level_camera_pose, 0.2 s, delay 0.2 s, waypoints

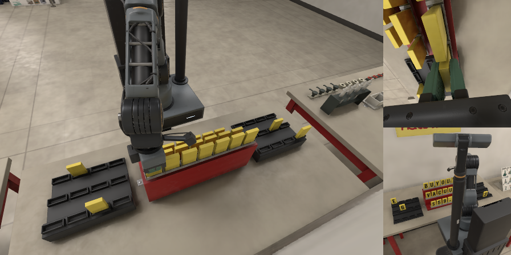R -77 454 252, 0 100 -1, 39 -1 -92, 13. Base. Camera 658, 5 76 65, 100 -6 0
R481614313500600499539499408013 B500500500

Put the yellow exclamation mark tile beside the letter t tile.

R481613313499600500539500408032
